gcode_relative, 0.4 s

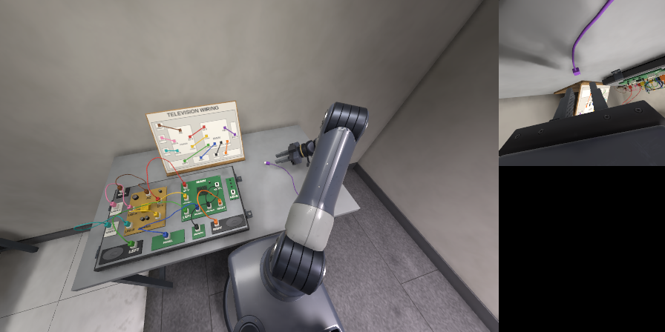R 540 -165 64, 34 75 -57, -91 42 1, 32. Base. Head -15 51. Camera 15 132 722, 61 -16 -78, -26 -97 0

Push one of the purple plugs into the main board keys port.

G91 G1 X0.5 Y1.0 Z-4.0
